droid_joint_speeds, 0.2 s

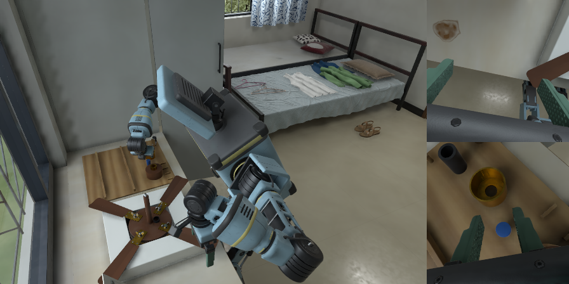R joints 129 64 -123 125 81 -107 1, 335 -415 73, -29 -55 -78, -88 48 -1, 39. L joints 148 83 -86 124 -66 115 -134, 334 400 305, 0 0 -100, 0 -100 0, 110. Torso joints 394. Base. Camera 530 932 1089, -33 -75 -58, -92 40 0

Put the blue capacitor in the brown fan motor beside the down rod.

[-0.05, -0.04, -0.01, -0.02, -0.02, 0.04, 0.02, 0.69, 0.00, 0.00, 0.00, 0.00, 0.00, 0.00, 0.00, 0.00, 0.000, 0.000, 0.000, 0.00]
